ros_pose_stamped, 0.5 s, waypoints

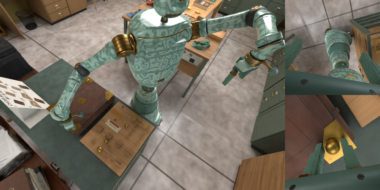R 184 -656 97, 0 0 -100, 100 7 0, 33. L 444 194 508, 1 0 -100, 0 -100 0, 110. Base. Camera 638 -447 1008, -46 29 -84, 41 91 8
right_pose: {position: {x: 0.1845, y: -0.6560, z: 0.0971}, orientation: {x: -0.680, y: -0.733, z: 0.000, w: 0.001}}
right_gripper: {position: 0.0331}
left_pose: {position: {x: 0.4444, y: 0.1940, z: 0.5076}, orientation: {x: 1.000, y: 0.000, z: 0.003, w: 0.002}}
left_gripper: {position: 0.1100}
base: {forward: 0.0000, left: 0.0000, turn_left: 0.000}

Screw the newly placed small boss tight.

right_pose: {position: {x: 0.1847, y: -0.6562, z: 0.0968}, orientation: {x: -0.236, y: -0.972, z: 0.002, w: 0.002}}
left_pose: {position: {x: 0.4446, y: 0.1940, z: 0.5075}, orientation: {x: 1.000, y: 0.000, z: 0.003, w: 0.002}}
